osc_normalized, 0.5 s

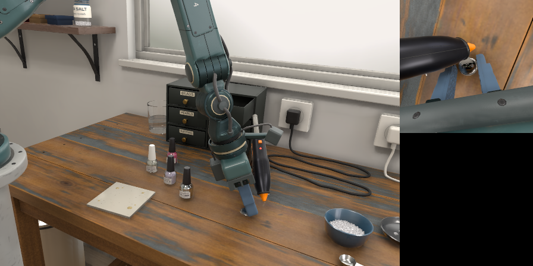R 336 -328 20, 19 -32 -93, -87 -50 0, 30. Camera -197 -491 368, 83 44 -35, 48 -88 4

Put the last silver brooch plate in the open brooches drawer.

[0.000, -0.004, -0.007, 0.000, 0.000, 0.000, 1.00]
